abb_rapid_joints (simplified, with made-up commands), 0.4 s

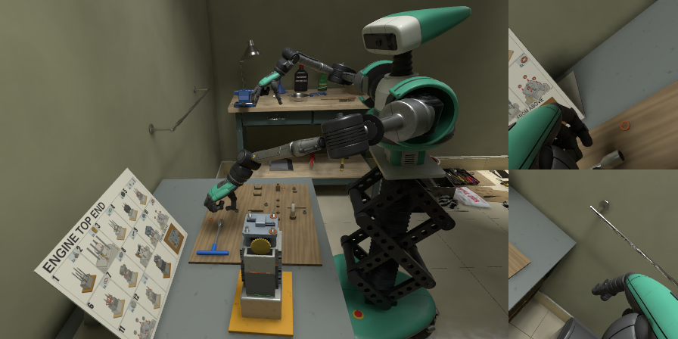R joints 92 68 -67 113 76 -78 35, 506 -246 322, 1 1 -100, 98 17 1, 96, tips 15 -13 123, 23 104 125, 6 106 125, -10 40 66, -22 39 59. L joints 99 45 -119 84 57 -46 71, 621 259 68, -1 1 -100, -98 -19 1, 15, tips 18 -26 107, 17 -68 108, 6 -44 74, -10 -40 66, -21 -39 60. Torso joints 278. Base. Camera 374 1077 646, 14 -89 -44, -99 -13 -4
T_ROB_R: MoveAbsJ [92.1,68.1,-66.6,112.9,76.4,-78.1,34.7], v10, fine, tool0;
T_ROB_R: g_MoveTo 96.0;
T_ROB_R: Set_thumb [15.0,-12.6,122.9];
T_ROB_R: Set_index [23.4,104.4,124.7];
T_ROB_R: Set_middle [5.9,106.2,125.1];
T_ROB_R: Set_ring [-9.6,40.1,66.0];
T_ROB_R: Set_little [-21.6,39.4,59.3];
T_ROB_L: MoveAbsJ [99.2,44.5,-118.6,83.7,57.4,-46.0,70.8], v10, fine, tool0;
T_ROB_L: g_MoveTo 14.9;
T_ROB_L: Set_thumb [17.6,-26.0,106.6];
T_ROB_L: Set_index [17.3,-67.8,107.8];
T_ROB_L: Set_middle [6.5,-43.9,73.8];
T_ROB_L: Set_ring [-9.6,-40.2,65.6];
T_ROB_L: Set_little [-21.3,-39.3,59.6];
Set_torso [278.2];
Set_base [0.0,0.0,0.0];

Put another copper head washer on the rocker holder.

T_ROB_R: MoveAbsJ [92.1,68.7,-66.5,113.4,76.7,-78.0,34.7], v50, fine, tool0;
T_ROB_R: Set_thumb [15.1,-12.2,123.1];
T_ROB_R: Set_index [23.5,105.8,124.6];
T_ROB_R: Set_ring [-9.6,40.2,66.0];
T_ROB_R: Set_little [-20.8,39.2,58.6];
T_ROB_L: MoveAbsJ [99.5,44.8,-118.7,84.5,57.0,-46.5,71.3], v150, fine, tool0;
T_ROB_L: g_MoveTo 15.2;
T_ROB_L: Set_thumb [17.1,-25.6,106.9];
T_ROB_L: Set_index [17.6,-67.8,107.7];
T_ROB_L: Set_middle [6.5,-43.9,73.9];
T_ROB_L: Set_ring [-9.6,-40.2,65.7];
T_ROB_L: Set_little [-21.2,-39.3,59.6];
Set_base [25.8,20.1,-4.5];
